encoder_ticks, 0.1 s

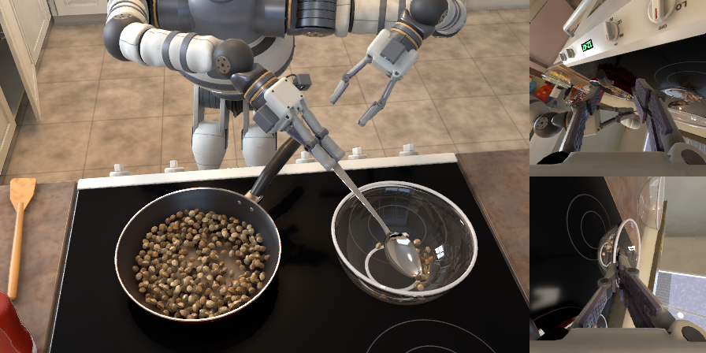R joints 126 -8 93 56 -90 -39 110, 556 243 139, 49 73 -47, 33 34 88, 2. L joints 149 91 83 117 -61 -66 11, 400 288 127, 58 -57 -58, 47 82 -34, 56. Torso joints 397. Camera 1236 186 781, -70 -5 -71, -8 100 0
3480,1962,3107,2686,1028,1606,3296,2,3746,3085,2991,3379,1352,1292,2170,56,397

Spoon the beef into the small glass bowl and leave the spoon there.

3468,1951,3097,2673,1021,1623,3307,0,3746,3085,2991,3379,1352,1292,2170,56,397
